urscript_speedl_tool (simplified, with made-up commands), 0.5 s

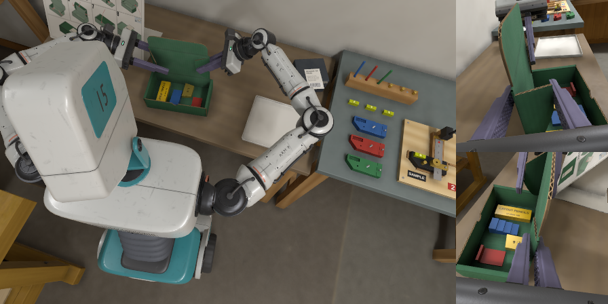R -58 808 637, -76 64 9, 12 0 99, 7. L -179 800 647, 93 34 -11, -12 0 -99, 57. Base. Camera 929, 4 93 36, 100 -5 0

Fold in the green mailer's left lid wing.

right: speedl(in_tool([0.000, 0.000, 0.000, 0.00, 0.00, 0.00]), a=5)
right: rq_move(254)
left: speedl(in_tool([0.004, 0.001, 0.013, 0.00, 0.00, 0.00]), a=5)
left: rq_move(222)
set_base([0.000, 0.000, 0.000])
